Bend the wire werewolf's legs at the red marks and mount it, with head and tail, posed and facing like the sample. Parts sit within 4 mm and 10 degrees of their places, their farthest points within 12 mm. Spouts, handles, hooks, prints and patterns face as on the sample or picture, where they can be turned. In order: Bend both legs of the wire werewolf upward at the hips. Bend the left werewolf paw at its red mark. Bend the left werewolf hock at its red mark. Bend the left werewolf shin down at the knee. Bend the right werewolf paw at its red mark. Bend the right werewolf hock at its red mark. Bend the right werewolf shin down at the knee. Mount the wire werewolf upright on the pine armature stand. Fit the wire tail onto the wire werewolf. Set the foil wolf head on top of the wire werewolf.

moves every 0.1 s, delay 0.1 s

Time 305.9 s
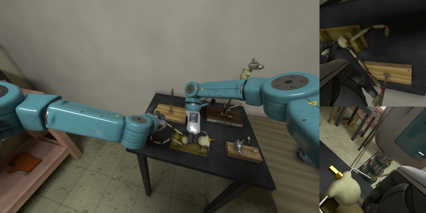C540 R536617332504600496476497403000t515546624i521554626m504553625e576542309 L494588347490508599431427499008t515469624i516436624m506457573e417541295 E494540

L499506484500500495500t500502500i500499500
L499506483499500495500t500503500i500498500e493508497
L499505487498500492500t500503500i500498500e491507496
L499504493497501488500t500503500i500498500
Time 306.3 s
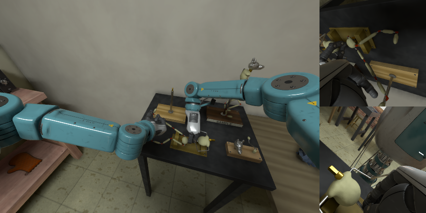C540 R536617332504600496476497403000t515546624i521554626m504553625e576542309 L494589342491509599422437498011t515472624i516434625m506457574e413546293 E494540

L500503497496501484500
L500502500496501482500
L500501501496501481500
L500501501496501481500
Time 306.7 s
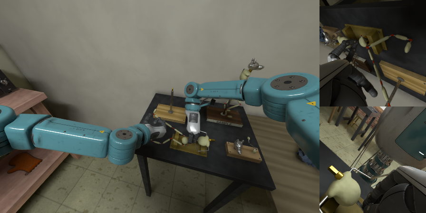C540 R536618332504600496477497403000t515546624i521554626m504553625e576543309 L494591340494516599410456502015t515474624i516432625m506457574e407552290 E494540

L499502501496502482500
L499502502496502482500
L500502502495501481500
L500502501495501481500
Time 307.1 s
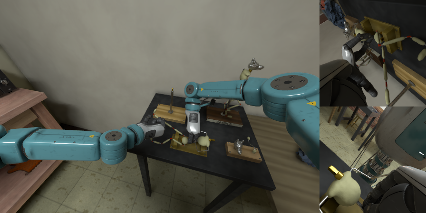C540 R536618332504600496477497403000t515546624i521554626m504553625e576543309 L494592340502523597402482506015t515475624i516432625m506457574e400561284 E494540

L500502501496501482500
L500502501496501482500
L499502501497501484500e495522485
L499501501498501490500
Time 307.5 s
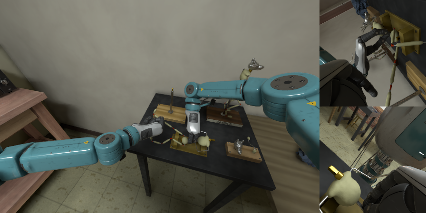C540 R536618332504600496477497403000t515546624i521554626m504553625e576543309 L494593340510528595401511507015t515475624i516432625m506457574e396572277 E494540

L500501501
hold
hold
L502503505501500501500
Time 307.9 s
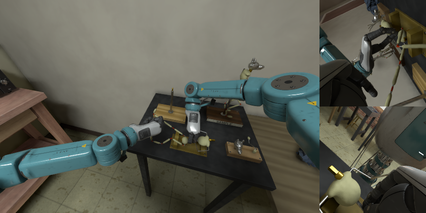C540 R536617332504600496477497403000t515546624i521554626m504553625e576542309 L494593340513529595402520508015t515475624i516432625m506457574e396575275 E494540

L503506510501500502500
L504509514
L504510516500500502500
L504508512501501505500
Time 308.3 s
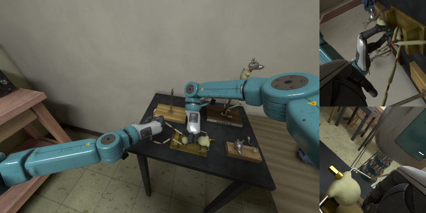C540 R536617332504600496476497403000t515546624i521554626m504553625e576542309 L495595343513528595402518508015t515475624i516432625m506457574e398576276 E494540

L503505508501503509500
L502502504501504513500
L501501502502505517500t500497500i499502500
L502500500502505518500i500502500
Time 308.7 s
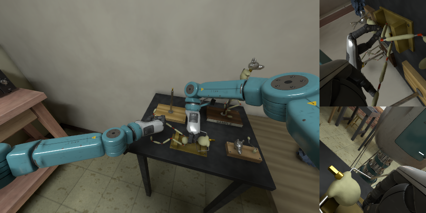C540 R536617332504600496477497403000t515546624i521554626m504553625e576542309 L496597347513528595401508511015t515475624i516432625m506457574e400570281 E494540

L502499501502505518500t501493499i501506499m500500498
L502499501502504518500t500497500i500504500m499500500
L502498501502503518500i500502500
L504498500502502518500t499495499i501505499m500500499e520459514
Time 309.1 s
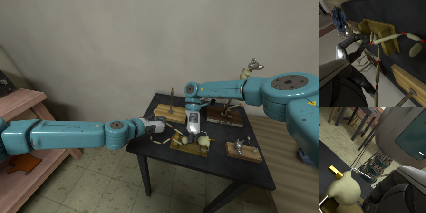C540 R536617332504600496477497403000t515546624i521554626m504553625e576542309 L497597347512527595404479518011t517471624i516435625m506457573e403554287 E494540

L504498500503501518500t498490497i501509497m501500497
L504498500503501519500
L505499499503501519500t496489497i502510497m500500497
L505499499503500519500t494490498m500500497
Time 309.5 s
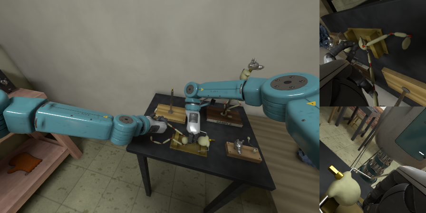C540 R536618332504600496477497403000t515546624i521554626m504553625e576543309 L498596347507525596414453519010t520471624i515435625m507457571e412539293 E494540

L505500499503500519500m500500497e531477506
L505501499503500519500e527483504
L505501499503500519500t493489497m500500497e528491504
L505501499503500519500e525493503
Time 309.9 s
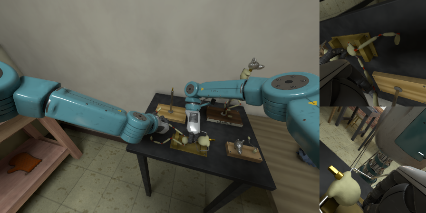C540 R536617332504600496476497403000t515546624i521554626m504553625e576542309 L500595347501521598429431516011t519472625i515436625m507457568e423529295 E494540

L506502499502500519500m500500497e526497503
L506502499503500519500e525502503
L506503498503500520500e524506503
L505504499503500520500t493489497m500499498e524509503
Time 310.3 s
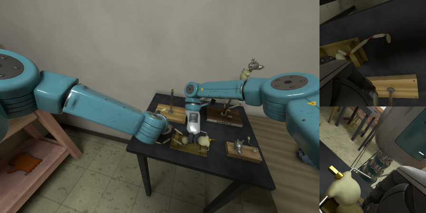C540 R536617332504600496477497403000t514546624i521554626m504553625e576542309 L501594347496516599450414511010t519472625i515437625m507457564e434527296 E494540

L505504499503500519500e524510502
L505504499503500518500t497490497i501508498m500499499e523510501
L505503499503500516500e520513501
L503504499502500510500
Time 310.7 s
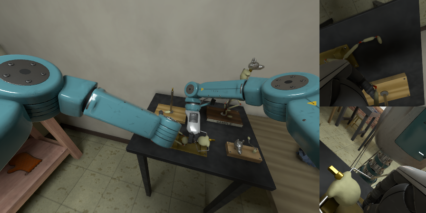C540 R536617331504600496477497403000t514546624i521554626m504553625e576542309 L503594346493510599472404508009t519471624i515438624m507456563e443530297 E494540

hold
hold
L501502500500499501500
hold
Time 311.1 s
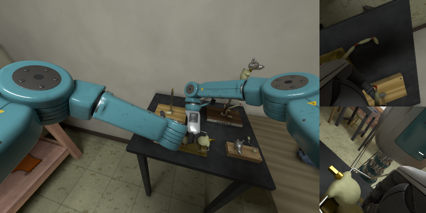C540 R536617332504600496477497403000t514546624i521554626m504553625e576542309 L504594346492507599484401506009t520471624i516439624m507455563e445532297 E494540

hold
L501502501500500501500e499506501
L501503501501500502500e499508501
L501503500501500502500e500509501
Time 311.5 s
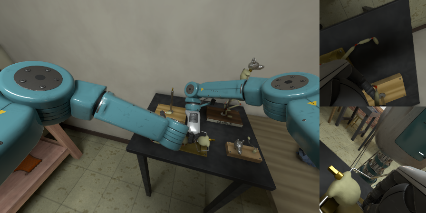C540 R536617332504600496477497403000t514546624i521554626m504553625e576542309 L504594346491507599485401506008t520471624i516439624m507455563e446533297 E494540

Li501506498e498509501
L500502500500500495500t496494498i501502499m500500502e489515502
L498501500501499488500t495501500i500496501m499501507e479518502
L497500501501499484500t495505500i500491501m500503508
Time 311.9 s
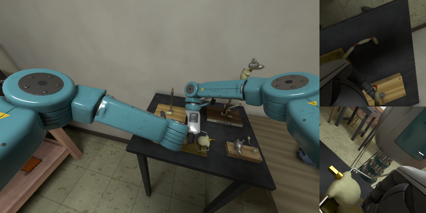C540 R536617331504600496477497403000t514546624i521554626m504553625e576542309 L504594346491507599484401505008t520471624i516439624m507455563e443537298 E494540

L497499501501499483500t496504501i499493501m500500508
L498499501501499482500i499494500m500499505
L499500501502498482500t499501500m499499503
L500501501502498482500i500499500
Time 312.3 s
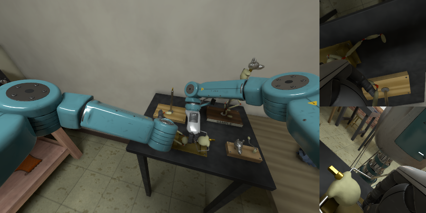C540 R536617331504600496477497403000t514546624i521554626m504553625e576542309 L503594346491507599460408504016t515475625i515431625m507457572e434542298 E494540

L501500499502499483500i500501500m500500501
L503498490501500489500
L505497482
L506499481497500502500i500501500
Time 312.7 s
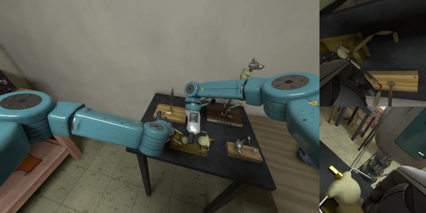C540 R536617331504600496477497403000t514546624i521554626m504553625e576542309 L503593344491507599441419501016t515475624i515431625m506457574e428547297 E494540

L506503485493500507500
L506505491489501511500
L504507495487501513500
L504509498487501514500
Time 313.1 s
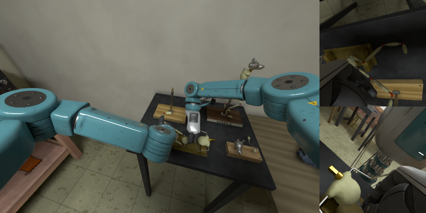C540 R536617331504600496477497403000t514546624i521554626m504553625e576542309 L505594337491516598448415509016t515475624i515431625m506457574e432545298 E494540

L504510500487501514500t500503500i500498500
L504510502486501514500
L504510504487501514500i500498500e518509499
L503509505488501512500e516518499
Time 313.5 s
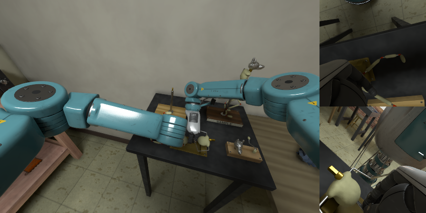C540 R536617331504600496477497403000t514546624i521554626m504553625e576542309 L507599336487532594467410527019t515477624i515430625m506457574e440542298 E494540

L502510505490501510500e515517499
L501506504494501506500e509510499
L501502502
hold
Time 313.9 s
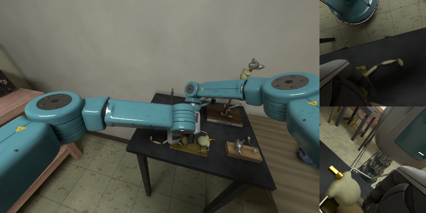C540 R536617331504600496477497403000t514546624i521554626m504553625e576542309 L508603338483543589481410540020t515478624i515429625m506457574e445548297 E494540

hold
L500503506
L500506512e502509499
L501508516e503516498
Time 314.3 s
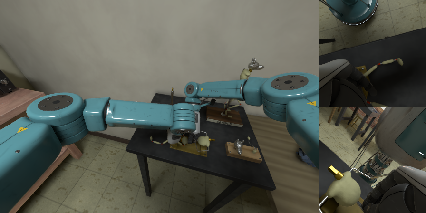C540 R536617332504600496477497403000t514546624i521554626m504553625e576542309 L508603339483543589481410540020t515478624i515429625m506457574e446549297 E494540

L502508517e504519497
L502507513501498496500e499519497
L501505508502495490500e492515498
L500503504503493486500
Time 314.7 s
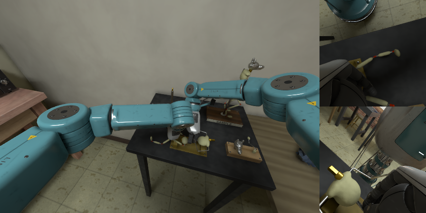C540 R536617332504600496477497403000t514546624i521554626m504553625e576542309 L508606345483543589478411540020t515478624i515429625m506457574e447556296 E494540

L500502502503492485500t500497500i500503500
L501502501502491484500i500502500
L501501501501491483500t501493499i501506499m500500498
L501502500501490483500t500496500i500504500m499500500
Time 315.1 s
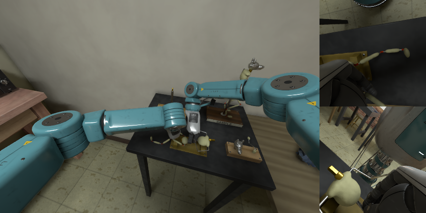C540 R536618332504600496477497403000t514546624i521554626m504553625e576542309 L508607346482544588455417532018t515476624i515431625m506457574e441561296 E494540

L500502501501490483500t500498500i500502500
L500503501500491483500t502495499i500505499m500500499
L499504501499492482500t504490498i500510498m501500497
L499504501498492482500i500509498
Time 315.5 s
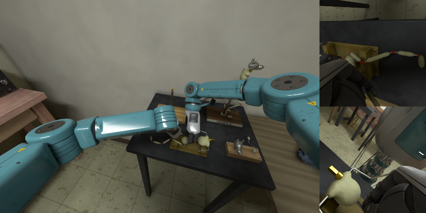C540 R536618332504600496477497403000t514546624i521554626m504553625e576542309 L508608346481548586432431524016t511475624i516433625m506457573e435567294 E494540

L499504502498492482500t506489498i500508498m500500497
L499504502498492481500m500500497
L498505502497492481500
L499505502496492481500m500500497
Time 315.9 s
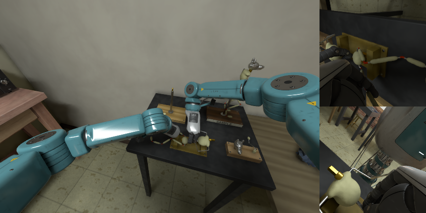C540 R536618332504600496476497403000t514546624i521554626m504553625e576542309 L508610346486556582414452518013t507474623i517436625m506457569e428573290 E494540

L499505502496492481500
L500505502496491481500m500500497
L500505503496491481500
L500505503495491481500m500500497
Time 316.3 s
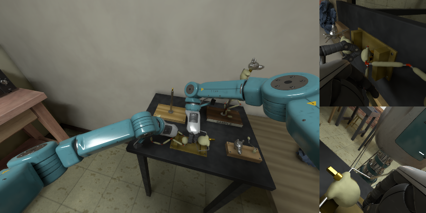C540 R537618332504600496476497403000t514545624i521554626m504553625e576542309 L507613345495564577403477512012t505474623i518437624m506457566e422580285 E494540

L500505503494491481500
L501505503494491481500
Ri499494498 L501505503494491481500m500498499
Ri499495498 L502505503493492481500
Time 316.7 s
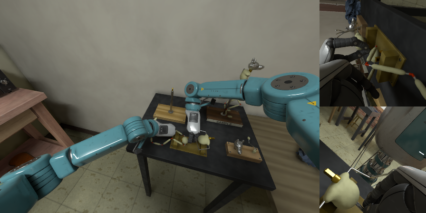C540 R537617332504600496476497403000t514545624i521553625m504552625e576542309 L508616345506570571400504505012t504474623i518439624m506457563e418587280 E494540

L502504503493492481500
L502504503492492481500
L503504503492492482500
L503504504491492482500
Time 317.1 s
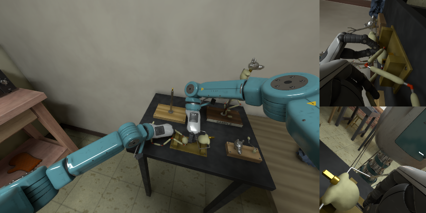C540 R537617332504600496477497403000t514545624i521553625m504553625e576542309 L509618344521573564405530497012t503474623i518440624m506455563e416592274 E494540

L504505503491493481500t514488499i498503499
L504505503491494482500
L504504503492494484500
L503502504494495490500i498499501
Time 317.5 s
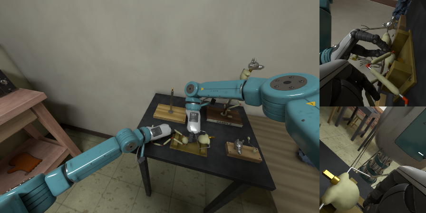C540 R537617332504600495477496403000t514545624i521553625m504553625e575543309 L510620343536573558416552487010t500474622i519444623m506455563e415595271 E494540

Lt516490500
Lt516491500i498497501
Lt516492501i497496501m500501501
L501500504498497498500t516494501i497494501m500501503
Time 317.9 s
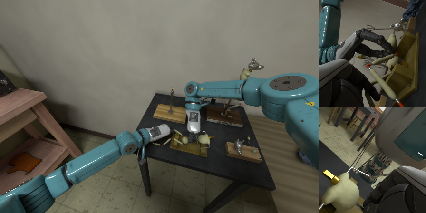C540 R537617332504600495477496403000t514545624i521553625m504553625e575543309 L511620343541572556420558484010t499474622i519444623m506455563e415595270 E494540

L502501504497496494500t516495501i497493502m500501504
L503501504496496490500m500501505
L504502504496496487500i497492502m500501504
L504501504496496487500t516496502m500500504
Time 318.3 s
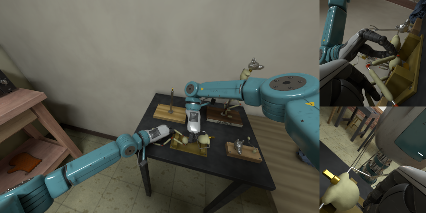C540 R537617332504600495477496403000t514545624i521553625m504553625e575543309 L511621343547568556426565483009t499474622i518444623m506456568e414595270 E494540

L503500504496496492500
Lm500500502
Li497491502m500500502
L501499505
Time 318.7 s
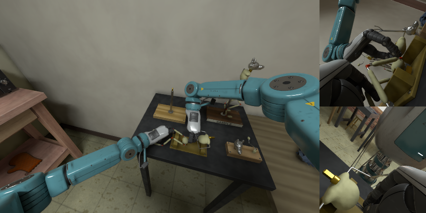C540 R537617332504600494477495403000t514545624i521553625m504553625e575543309 L512621343552565556433571481009t499474623i518445623m506456572e413594271 E494540

hold
Lm500500501
L501499505498498500500t513496501
L501499505500501503500t512497501i497489502
L499500505503505508500t512500501i497487502m500500501
L498500505505507511500t511502501i498486502
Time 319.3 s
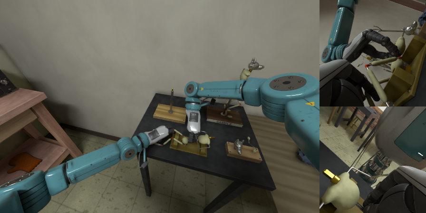C540 R537617332504600494477495403000t514545624i521553625m504553625e575543309 L512621343552564556432571482009t499474623i518444623m506456573e413591273 E494540

L498501505505508512500t511504501i497486502m500500501
L497501505505509513500t513505501i497485502
L497501504506510514500t514504501
L497502504506510513500t514505501i497486501
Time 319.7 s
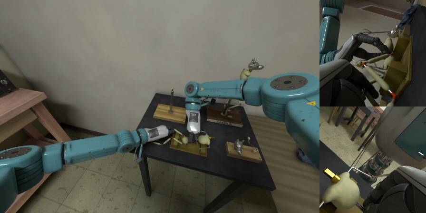C540 R537617332504600495476496403000t514545624i521553625m504552625e575543309 L511622344549567556420560497012t507474623i517437624m506456574e411576284 E494540

L498502503506510512500t511505501i497488501
L498502502506510512500t508506501i497489501
L499502501506510511500t506507501i498490500
R500505500 L499500499506509509500t504508501
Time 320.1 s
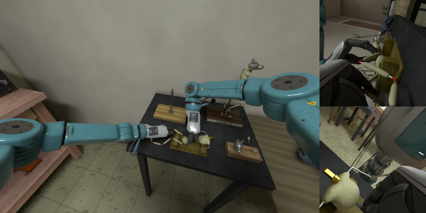C540 R537617332504600496477497403000t514545624i521553625m504552625e576542309 L509622345545570556412543518018t519475624i514427626m506456574e415560292 E494540

R500503500 L499497497505507507500t501508501i499496500
R500495502 L499490492502504504500t498503501i501499500
R502485504t501504498 L498483489499501501500t496494499i502508499m500500499
R507476504500499502500t501496500i500502500m500506501 L493478490494498498500t496488498i502513498m500500497
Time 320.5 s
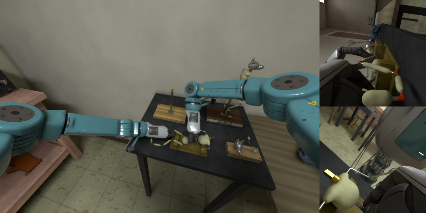C540 R537617332504600496477497403000t514545624i521554625m504552625e575542308 L509620342544570556410532531027t521481625i514421626m506456574e417552294 E494540

R513474502500498505500t501480502i500514501m500519502 L487479493490495497500t497487497i502513498
R519480499500497508500t501473502i501525501m500523501 L483480497487494497500i501508499m500500497
R522489496501497510500t500474500i500519500m500516499 L481480500485493496500t498507501i499496501m500500502
R519496494501497509500i500514499m500512499 L479479501484493496500t499510502
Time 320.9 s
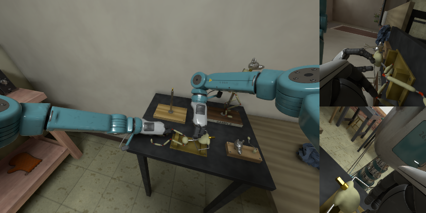C540 R541607333497600496479495402024t515529626i521566626m504568626e582537307 L504611339544576549410538521007t516468622i516435624m507456571e410544292 E494540

R514500494500497506500 L479480500483493496500
R507501497 L478480501484493496500m500500502
R502501499 L479481501484493496500e490480492
R500500500500500500500 L482484501487494496500e489487492
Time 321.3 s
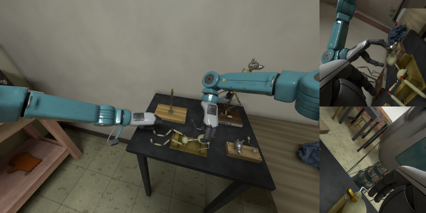C540 R547606331488599497484495402051t515514624i521580626m504579625e590537303 L496604339544582536411546503019t515477624i515429625m507456573e407531290 E494540

R500500500 L487489501491496497500e494491495
L494494500495498499500e497494497
L499498500498499500500
hold
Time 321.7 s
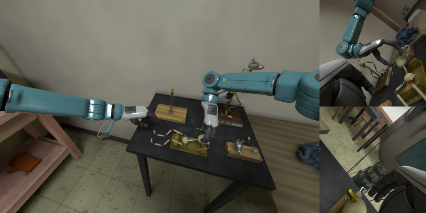C540 R547606331488599497484495401052t515513624i521580625m504580625e590537303 L489597339546585525414549488020t515477624i515429625m507457574e404527287 E494540

hold
L500501500
hold
hold
hold
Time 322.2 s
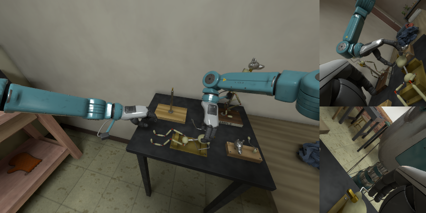C540 R547606331488599496484495401052t515513624i521580625m504580625e590537303 L489597339545585525414549488020t515477624i515429625m507457574e404527287 E494540

hold
R498503499501501495500 L496497499495498499500e497499498
R497508498502501491500 L492494499489495497500e495495496
R498513498502501491500 L488491499486493496500e493494494
R501518498501500494500 L487490498484493496500e492494493
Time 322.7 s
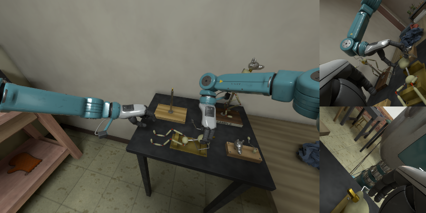C540 R547608330495600498482497402052t515513624i521580625m504580625e589536304 L488596338546586520415550481020t515477624i515429625m507457574e403526286 E494540

R502516499 L487489498483492495500e491494493
R502511499500500499500t500504500i500497500m500497500 L487491498483492495500e490497493
R501504500t500506500i500495500m500495500 L487489498483493495500e492495493
R500501500i500495500m500495500 L486489498483493496500e492495493
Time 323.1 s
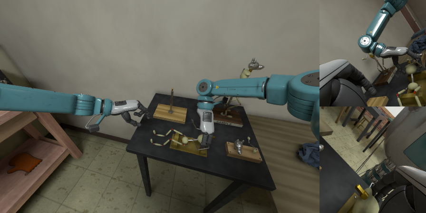C540 R548614330500600499482499402049t515515624i521579625m504579625e587539305 L481591337552586503423548457020t515477624i515429625m507457574e399524283 E494540

R500499500t500505500i500495500m500495500 L486490498482492496500e491496492
R500498500t500499500i500499500m500495500 L487489498483492495500e490496491
Rt501500500i500499500m500499500 L487491498483492495500e490497491
R500497500t501505499i500497499 L486490498483492496500t500497500i500502500e492498493
